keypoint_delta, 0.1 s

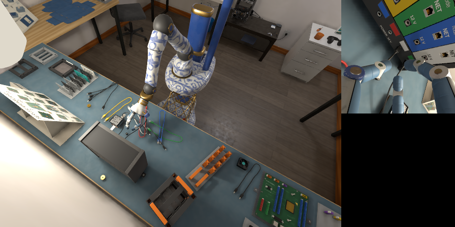R -181 832 411, -44 53 -73, -88 -42 22, 25, tips 0 -21 147, 18 10 147, -17 10 147. Base. Camera 953, 6 85 52, 100 -7 0

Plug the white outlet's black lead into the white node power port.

R508479513505502499497498501t500500500i500500500m500500500 B500500500
